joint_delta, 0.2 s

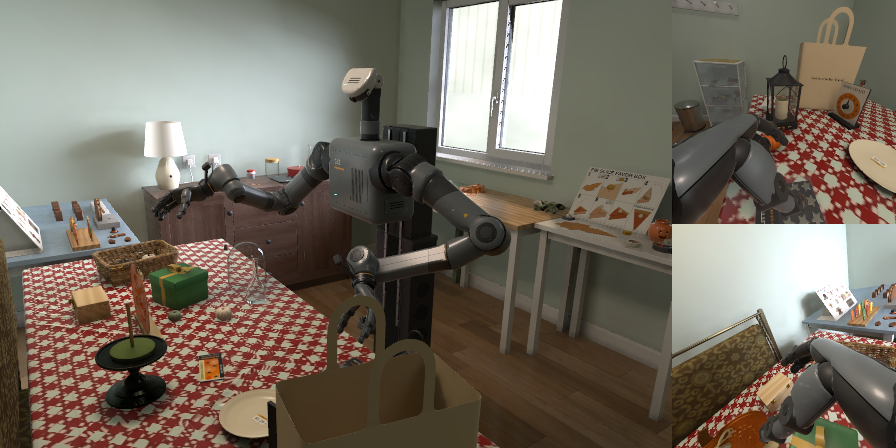R joints 11 46 -14 122 6 -68 116, 634 -286 308, 69 43 -58, 53 -85 0, 84, tips 17 -4 124, 28 96 125, 6 97 124, -17 97 121. L joints -24 66 -38 135 -22 -97 172, 358 383 109, 64 16 -75, 17 -98 -6, 48, tips 17 -3 124, 27 -89 125, 6 -44 75, -13 -40 67. Torso joints 666. Base. Camera 993 1343 715, -50 -82 -27, -85 52 1

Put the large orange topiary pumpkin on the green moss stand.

R500499499499499500500499t500501500i500499500m500500500r500500500 L358385632456426586504499t500500500i500500500m500500499r500500500 B500500500
